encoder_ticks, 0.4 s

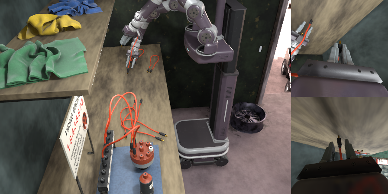R joints 15 61 38 54 -104 -47 19, 562 -164 870, 33 64 -69, -94 25 -22, 34. L joints -22 30 5 100 -29 8 -11, 579 -6 1142, 59 -17 -79, 72 54 43, 14. Torso joints 813. Base. Camera 462 1599 1831, 0 -81 -58, -100 5 -6
2224,2741,2485,2665,867,1517,2263,34,1795,2389,2100,3187,1717,2143,1928,14,813,0,0,2048

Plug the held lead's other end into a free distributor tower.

2190,2789,2476,2625,905,1532,2254,34,1795,2389,2100,3188,1720,2142,1926,0,813,0,0,2048
